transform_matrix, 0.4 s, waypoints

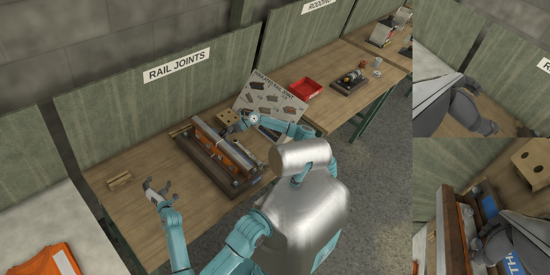R 624 -112 114, -9 99 -15, 64 -6 -77, 22, tips 15 21 125, 16 73 125, 6 44 74. L 548 332 181, 62 -74 -26, -77 -64 0, 72, tips 15 -3 125, 24 -90 125, 6 -90 125. Base. Camera -112 736 1329, 47 -48 -74, -64 -76 8
right matrix: 0.766 0.637 -0.085 0.624 0.161 -0.061 0.985 -0.112 0.622 -0.769 -0.149 0.114; gripper: 0.022; thumb: 0.015 0.021 0.125; index: 0.016 0.073 0.125; middle: 0.006 0.044 0.074
left matrix: 0.165 -0.766 0.621 0.548 -0.196 -0.643 -0.741 0.332 0.967 0.000 -0.256 0.181; gripper: 0.072; thumb: 0.015 -0.003 0.125; index: 0.024 -0.090 0.125; middle: 0.006 -0.090 0.125
base: 0.000 0.000 0.000

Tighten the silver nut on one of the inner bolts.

right matrix: 0.597 0.800 -0.055 0.623 0.167 -0.057 0.984 -0.112 0.785 -0.597 -0.168 0.113; gripper: 0.023
left thumb: 0.015 -0.004 0.125
